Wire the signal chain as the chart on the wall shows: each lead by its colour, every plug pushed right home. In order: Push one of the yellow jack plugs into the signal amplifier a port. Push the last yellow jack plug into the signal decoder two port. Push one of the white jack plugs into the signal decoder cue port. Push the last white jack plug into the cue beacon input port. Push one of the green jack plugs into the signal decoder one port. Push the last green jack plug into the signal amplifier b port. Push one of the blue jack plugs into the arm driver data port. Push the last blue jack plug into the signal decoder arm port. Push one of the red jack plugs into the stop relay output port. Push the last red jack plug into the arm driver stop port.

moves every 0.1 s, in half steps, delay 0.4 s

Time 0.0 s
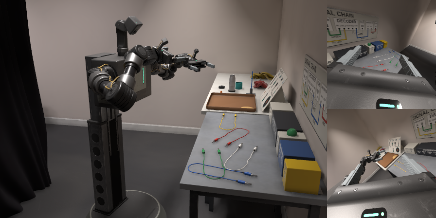C517 R514557667564507576570535438110e455586564 L564591743545507411411507456110e502617850

hold
R500494500 L500494500
R500482500e500482500 L500482500e500482500
R500464500e500464500 L500464500e500464500
R498450500e500452500 L500450500e502452500
R498446500e502448500 L498446500e504450501
R500450500e502450500 L498448500e504452501
R500456500e500456500 L500456500e500456500
R500460500e500458500 L500460500e498458500
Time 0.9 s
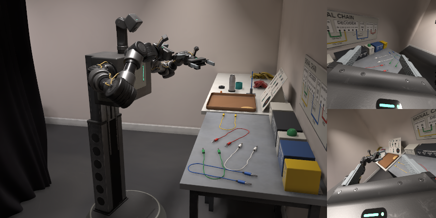C517 R514551667564507576570535438110e455580564 L564584743545507411411507456110e503611850

R500468500e498466500 L500468500e494464499
R500482500 L500482500e494478499
L500494500
R500500500
hold
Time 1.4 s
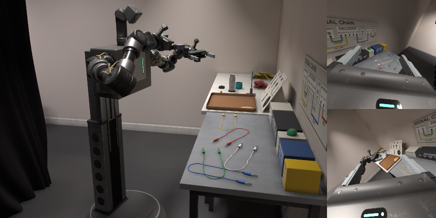C517 R514540667564507576570535438110e455569564 L564573743545507411411507456110e503600850

hold
hold
B500500501
B502500506
B504500515
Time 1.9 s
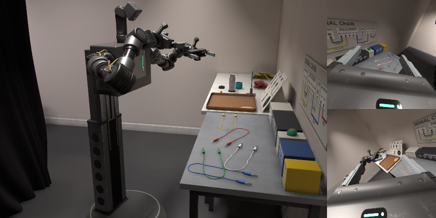C517 R514539667564507576570535438110e455568564 L564572743545507411411507456110e502599850

B506500524
L501502502e495494503 B508500532
Le495492505 B510500540
L500500502 B512501547
B514501554
R501500502 L501500502e495492503 B516501560
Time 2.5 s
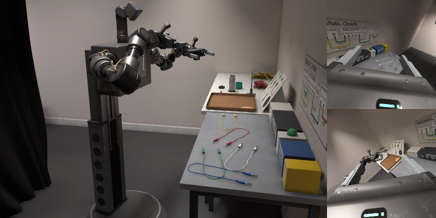C517 R518539671560507579573535441110e467568565 L564572749549507413413507451110e495598854

Le493490504 B517501566
R501500502 B518501571
B519501575
B520502578
B521502581
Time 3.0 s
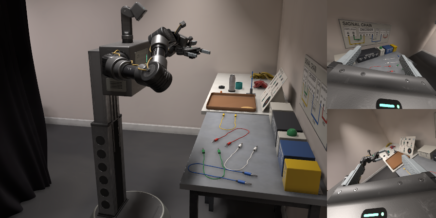C517 R532539687543507590583535457110e505568574 L561572773566507425425507435110e471597863

L500500502 B521502580
B521502580
B521502580
B521502580
B520502577
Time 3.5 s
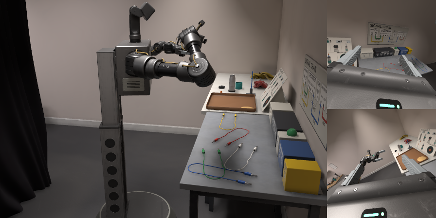C517 R546539715515507599592535483110e554568600 L549572806585507447447507416110e435596865

B519502574
B517502569
B516501564
B515501558
L500498498 B514501553
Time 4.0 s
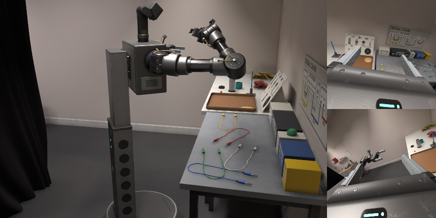C517 R552539747485507599593535512110e593568639 L527572835597507475475507403110e401596857

L502500499 B512501547
B510501539
Le506508501 B508501531
R499498496 B506501523
L500498498 B503501514
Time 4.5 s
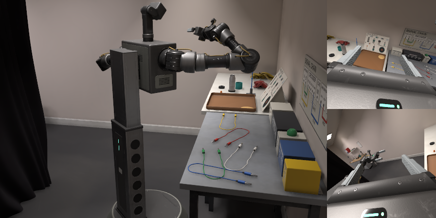C517 R549539771463507593588535532110e614568673 L505572851600507498497507400110e379596845

L503498497e509510504 B501501507
R501500496 L503498497 B500501509
B500501518
B500501521
hold
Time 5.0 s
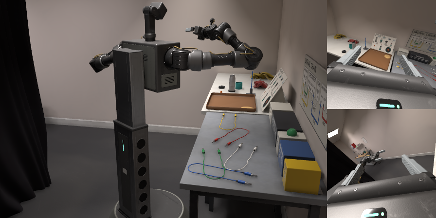C517 R547539780455507589585535540110e619568686 L496572856600507506506507400110e373598840

hold
hold
hold
hold
hold
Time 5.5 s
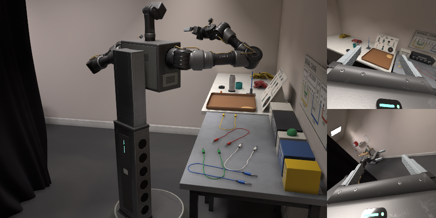C517 R544539784451507587583535544110e620568692 L490572857599507511511507401110e369599836

hold
R522526503497506495460 B500500500
R546554505494512490460
R566578507493518488460
R574590509491520486460
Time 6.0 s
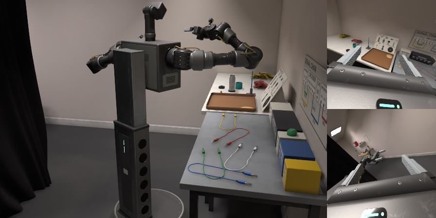C517 R544539783451507587583535544110e620568692 L490572857599507511510507401110e369599836

R578598508489520485460
R578600508487520485464
R575598505487520487500
R575600503487522487500
R574604499487520487500
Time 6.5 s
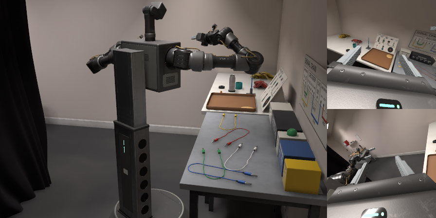C517 R558555785463516592590529531070e620578683 L491572856599507511510507401110e369599836

R570602498486520489500
R569604496484520488500
R567606493484520488500
R564606489486518490500e482538465
R563606486485518492500e482536465
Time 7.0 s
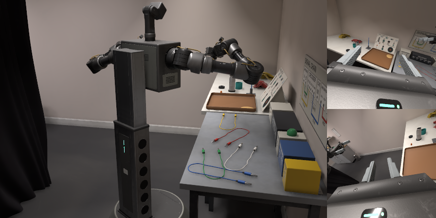C517 R577581786482530594597521512034e617589673 L490572856599507511510507401110e369599836

R560606481485518492500e481536467
R557608478485518492500
R551610475485516492500
R548610472485516494500
R546612470485516494500
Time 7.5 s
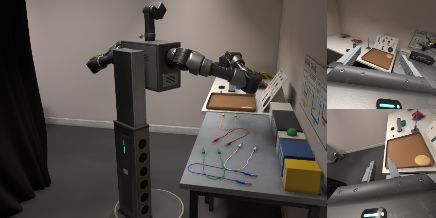C517 R594608784500543590599513494034e613599664 L490572856599507511510507401110e369599836

R545612467485514494500
R544610469484514496500
R544608471486516497500
R540608481488518497500
R535602490490520498500
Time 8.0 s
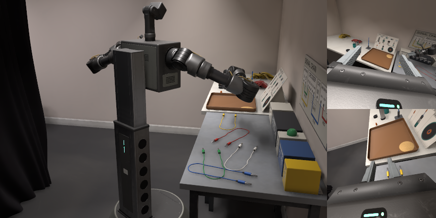C517 R606636777515554583598505479034e606609657 L490572856599507511510507401110e369599836

R525582500494518499500
R515556508498514500500
R506530510500508500500
R503512507
R502502500500502500500
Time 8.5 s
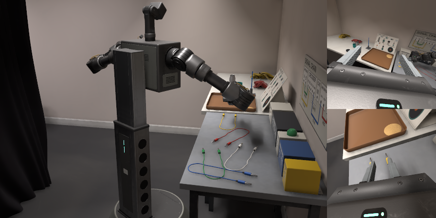C517 R617663772527562574594500465034e600620656 L490572856599507511510507401110e369599836

hold
hold
hold
R507516512500492500500
R515532524500484500500
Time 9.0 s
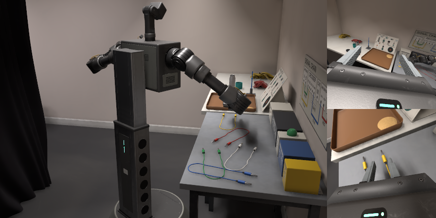C517 R618669773531562572592500460034e598623658 L490572856599507511510507401110e369599836

R519544533500478500500
R520548536500480500500
R514544528500486500500
R508534520
R504520511
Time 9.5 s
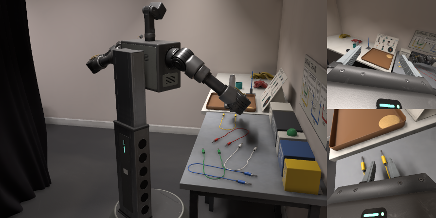C517 R620674777524562574595500469034e599624662 L490572856599507511510507401110e369599836

R501510504
R500502502
hold
hold
R500500500500500500466
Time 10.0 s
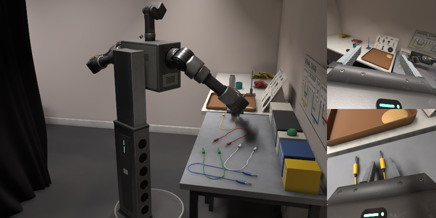C517 R623682782520562576597500475034e598627668 L490572856599507511510507401110e369599836

hold
hold
hold
hold
hold
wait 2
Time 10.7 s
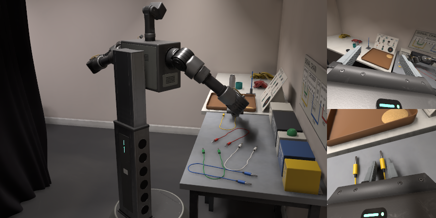C517 R623682782520562576597500475014e598627668 L490572856599507511510507401110e369599836

R500474500
R502448499500504500500
R513430499500514500500
R521430499500526500500
R527444500500534500500
R529462499500538500500
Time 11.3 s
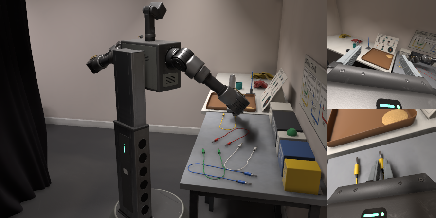C517 R623677782520562576596500474012e599625667 L490572857599507511510507401110e369599836

R531470499500540498500
R530472497500540498500
R528474494500540500500
R528476496500538500500
R530478495500538500500
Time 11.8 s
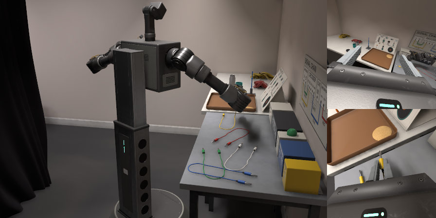C517 R629665782541562567585500448012e601624669 L490572857599507511510507401110e369599836

R528482494498540500500
R528484494498540500500
R528484496500540500500
R526486496500538500500
R524490493500538500500
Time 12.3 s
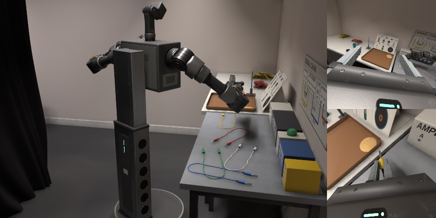C517 R637659780561562549563500422012e600626677 L490572856599507511510507401110e369599836

R524494493500538500500
R526496494500540498500
R524498493498540500500
R525498491498540500500
R525502491500540500500
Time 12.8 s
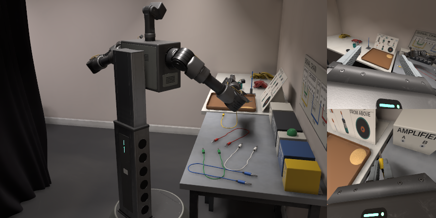C517 R643656779574562526533500406012e599627688 L490572856599507511510507401110e369599836

R529508488500538498500
R538516486500538500500
R544520486500536500500
R540522487500528500500
R529518488500518500500
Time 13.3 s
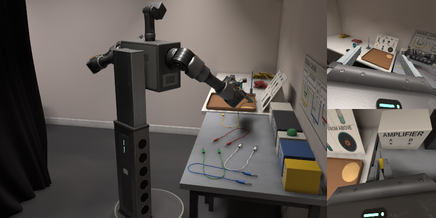C517 R650656777579562499499500400012e600624700 L490572857599507511510507401110e369599836

R516510492500510500500
R507504497
hold
hold
hold
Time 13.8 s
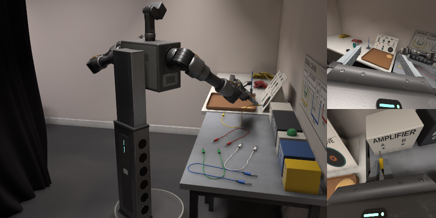C517 R659661774576562482477500403012e599622708 L490572857599507511510507401110e369599836

R510512494
R519526490
R524536485500502500500
R522536487
R522536487
R524532487502500500500
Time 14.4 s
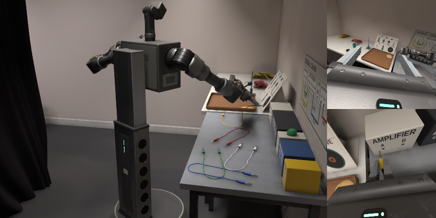C517 R660663773576562481477499403012e600621709 L490572857599507511510507401110e369599836

R528522488
R531512491
R531504491
R530500493
R529498492500500500500
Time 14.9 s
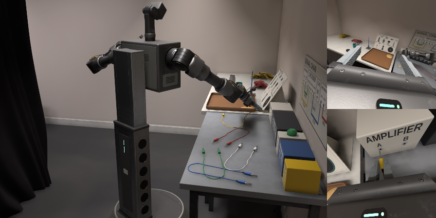C517 R666672770576562481476500403012e600621709 L490572857599507511510507401110e369599836

R530498493
R531498491
R537498490
hold
R524500493
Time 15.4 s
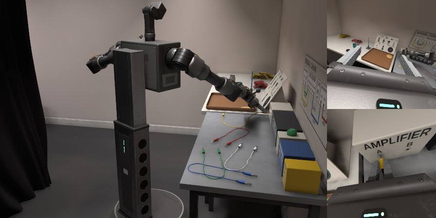C517 R672673768575563481476500403013e600619710 L490572857599507511510507401110e369599836

hold
hold
hold
R504498499
R500498500
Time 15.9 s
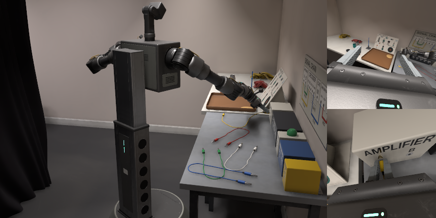C517 R676672767575563481476500403013e601618711 L490572856599507511510507401110e369599836

hold
hold
hold
R500498500500500500515
hold
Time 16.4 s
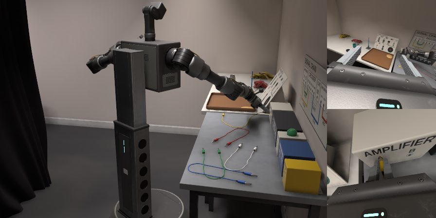C517 R676672767576563481476500403013e601618711 L491572856599507511510507401110e369599837

hold
hold
hold
hold
hold
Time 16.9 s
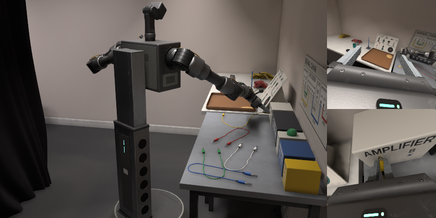C517 R676672767576563481476500403027e601618711 L491572856599507511510507401110e369599837

hold
R494506501
R487510503
R487508503
R493504503
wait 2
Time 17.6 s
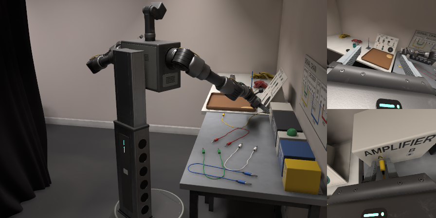C517 R675673768576563481476500403028e601619711 L490572856599507511510507401110e369599836

hold
R498500500500500500472
hold
hold
hold
hold
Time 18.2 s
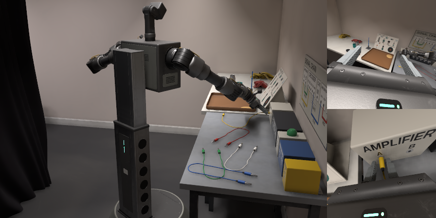C517 R674674768576562481476500403028e600619711 L490572857599507511510507401110e369599836

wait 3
R507498497
R513498497
R518498494
R522498495
R520500494
hold
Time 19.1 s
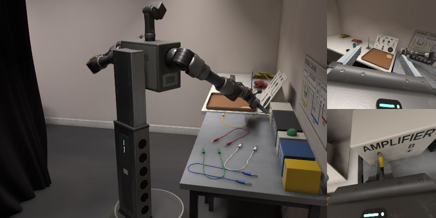C517 R674674768575563481476500403013e600619711 L490572856599507511510507401110e369599836

hold
hold
R507500497
R496500501
R494500501
hold
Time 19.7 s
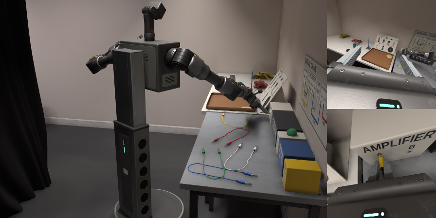C517 R674674768575563481476499403013e600619711 L490572856599507511510507401110e369599836

hold
R494498501500502500521
hold
hold
hold
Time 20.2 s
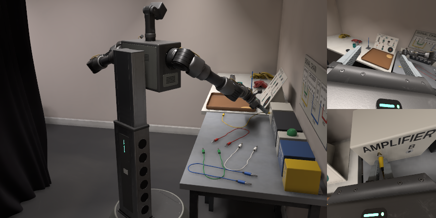C517 R674674768576562482476500403013e601619710 L491572857599507511510507401110e369599837

hold
hold
hold
Re507486506
Re514474511
Re515468514
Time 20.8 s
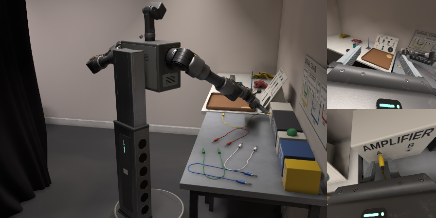C517 R673674768576562481475500403034e600619710 L490572857599507511510507401110e369599836

Re512470519
Re511468523
R500500500e510464527
Re507462532
Re504462536
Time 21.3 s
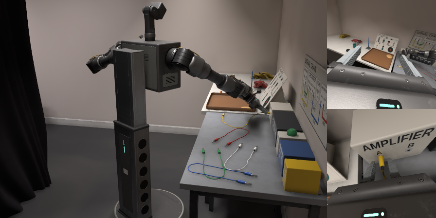C517 R674674768576562481475500403034e603614713 L490572857599507511510507401110e369599836

R496494501e503466530
R483476504e505476512
R466454504500498502500
R451436501500488502500
R446428493500478502500
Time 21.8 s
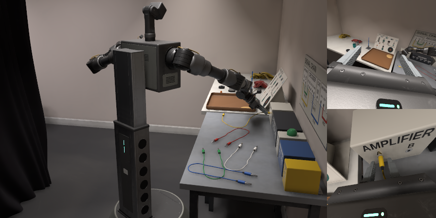C517 R673673768576562481476501403034e605605720 L490572857599507511510507401110e369599836

R453438483500470502500
R460452476500466502500
R463460473500464502500
R463462473500462502500e521484419
R463464473500462502500e522472417
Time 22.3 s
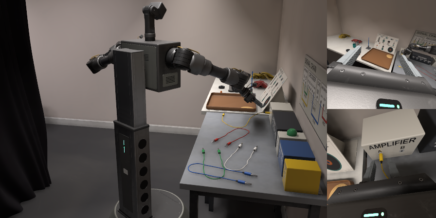C517 R662659767577563492489500401034e609604710 L490572857599507511510507401110e369599836

R461466472500462502500e523460413
R459470472500462502500e520454408
R459472472499462504500e512462404
R457474473499462504500e503474402
R457474473499460504500e493484398
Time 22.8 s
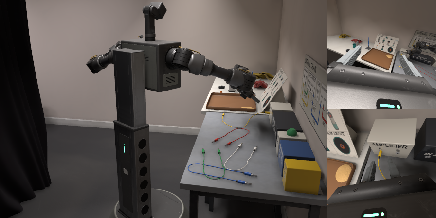C517 R652650761575564517522500402034e615599689 L490572856599507511510507401110e369599836

R457476473500460502500
R457476473500460502500
R455478473500460502500
R455478473500460502500
R456480471500460502500
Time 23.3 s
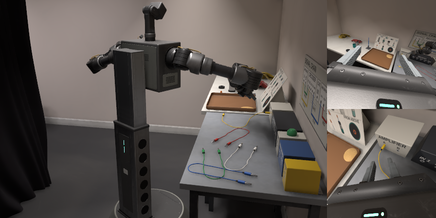C517 R642643753564566539552500415034e615592665 L490572856599507511510507401110e369599836

R457480471500460502500
R457482473500460500500
R462484477500466500500
R472490481500474500500
R482492490500484500500
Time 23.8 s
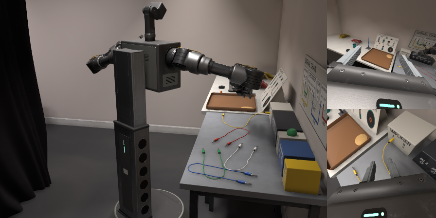C517 R631639746547568556577500436034e610586644 L490572856599507511510507401110e369599837

R493496496500492500500
R498498500
R500500500
hold
hold
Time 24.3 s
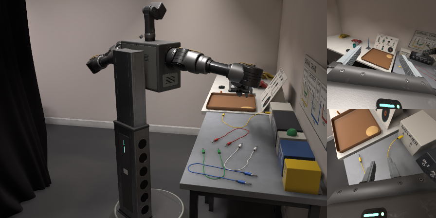C517 R624636742535568564588499453034e606582634 L490572856599507511510507401110e369599836

B500500498
B500500489
B500500474
R501500496 L502500499 B500500457
B500500444
R501500494 L505498497 B500500437
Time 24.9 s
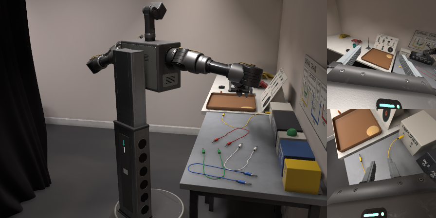C517 R625636740536568564588499452034e605582633 L492572856599507510509507401110e370599838

B500500433
B500500433
B500500437
B500500446
B500500459
